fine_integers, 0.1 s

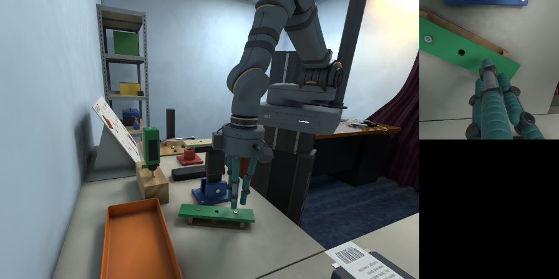R 482 37 869, 0 0 -100, -97 -22 0, 23. Base. Camera 908 242 1169, -78 -55 -28, -59 81 5
48164,3666,86949,24549,-19569,-22,2254,0,0,0

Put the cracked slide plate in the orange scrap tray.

47866,3381,91649,25768,-17915,-156,6246,-11,-2,0
